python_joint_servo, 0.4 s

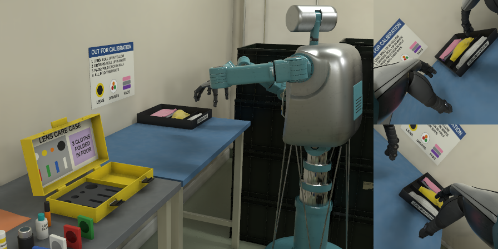R joints 51 17 -32 99 19 -84 27, 604 -133 1002, 17 2 -99, 97 15 17, 90, tips 15 -6 125, 21 99 126, 4 99 126. L joints 88 25 -89 102 36 -79 81, 569 58 1002, 17 -1 -98, -98 2 -17, 89, tips 15 5 124, 21 -99 125, 4 -99 125. Torso joints 328. Base. Camera -501 1944 1462, 51 -82 -26, -85 -53 1
right.servo_j([0.882, 0.299, -0.561, 1.723, 0.323, -1.468, 0.466])
right.gripper.move(0.090)
right.move_thumb(0.015, -0.006, 0.125)
right.move_index(0.021, 0.099, 0.126)
right.move_middle(0.004, 0.099, 0.126)
left.servo_j([1.530, 0.431, -1.551, 1.773, 0.622, -1.379, 1.413])
left.gripper.move(0.089)
left.move_thumb(0.015, 0.005, 0.124)
left.move_index(0.021, -0.099, 0.125)
left.move_middle(0.004, -0.099, 0.125)
torso.move(0.328)
base.move(0.000, 0.000, 0.000)

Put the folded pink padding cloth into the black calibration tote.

finish()
